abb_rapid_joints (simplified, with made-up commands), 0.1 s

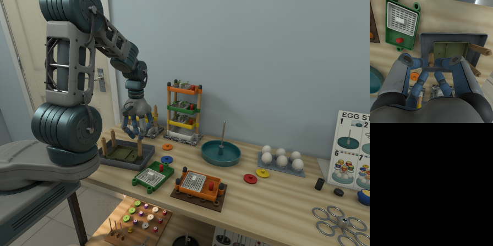R joints 72 -75 9 124 0 47 -51, 419 -143 135, 0 0 -100, 60 80 0, 28, tips 0 -24 157, 24 0 158, 0 24 158, -24 0 157. Torso joints 578. Base. Camera -196 -565 529, 85 30 -42, 36 -93 4
MoveAbsJ [72.3,-75.0,8.6,124.1,0.0,47.3,-50.6], v10, fine, tool0;
g_MoveTo 28.5;
Set_thumb [0.0,-23.7,157.2];
Set_index [23.9,0.0,157.8];
Set_middle [0.0,23.8,157.6];
Set_ring [-23.7,0.0,157.5];
Set_torso [578.4];
Set_base [0.0,0.0,0.0];

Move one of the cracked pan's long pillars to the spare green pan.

MoveAbsJ [72.1,-74.8,10.7,125.1,0.0,44.2,-50.2], v100, fine, tool0;
g_MoveTo 28.4;
Set_thumb [0.0,-23.1,157.1];
Set_index [24.0,0.0,157.7];
Set_middle [0.0,23.9,157.5];
Set_ring [-23.6,0.0,157.4];
